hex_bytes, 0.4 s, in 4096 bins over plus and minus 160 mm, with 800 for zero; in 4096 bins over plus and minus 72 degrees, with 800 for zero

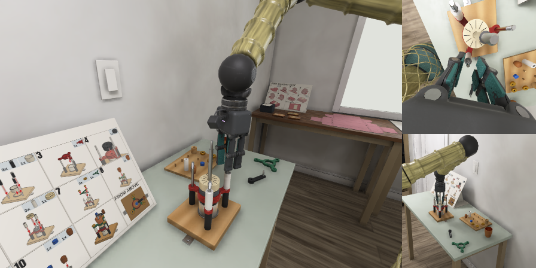R 85 247 454, 0 100 0, -45 0 89, 27. Base. Camera 423, 1 35 94, 100 -3 0

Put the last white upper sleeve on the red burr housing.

81F95463C7FA802898C29800800800
